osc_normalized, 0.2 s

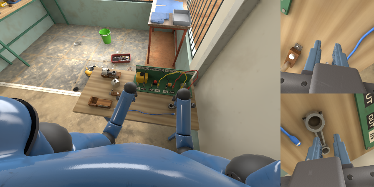R 494 -215 70, 24 -11 -96, 94 -23 26, 26. L 478 140 73, 18 11 -98, -91 -36 -21, 26. Base. Camera 98 10 808, 51 7 -85, 14 -99 0

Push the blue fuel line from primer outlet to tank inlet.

[-0.089, 0.044, -0.007, -0.179, 0.091, 0.100, 0.45, -0.099, 0.128, -0.008, 0.147, 0.084, -0.087, 0.45, 0.000, 0.000, 0.000]
